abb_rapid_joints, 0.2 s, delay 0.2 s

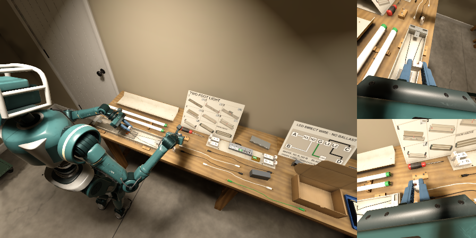R joints -6 35 44 105 -124 77 -25, 424 -553 163, 75 0 -66, 1 -100 1, 13. L joints 42 3 -64 98 -127 63 -12, 366 -196 134, 5 -75 -66, -100 -7 1, 25. Torso joints 488. Base. Camera -159 -769 1050, 61 23 -76, 37 -93 1
T_ROB_R: MoveAbsJ [-6.2,35.5,43.8,104.7,-123.8,76.7,-24.9], vmax, fine, tool0;
T_ROB_R: g_MoveTo 13.3;
T_ROB_L: MoveAbsJ [42.4,3.5,-64.3,98.2,-127.4,63.4,-12.2], vmax, fine, tool0;
T_ROB_L: g_MoveTo 24.6;
Set_torso [487.7];
Set_base [0.0,0.0,0.0];

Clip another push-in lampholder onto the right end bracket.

T_ROB_R: MoveAbsJ [-6.2,35.5,43.8,104.7,-123.7,76.7,-25.0], vmax, fine, tool0;
T_ROB_R: g_MoveTo 0.0;
T_ROB_L: MoveAbsJ [42.4,3.4,-64.3,98.2,-127.4,63.4,-12.2], vmax, fine, tool0;
T_ROB_L: g_MoveTo 0.0;
Set_base [-0.1,47.1,0.0];
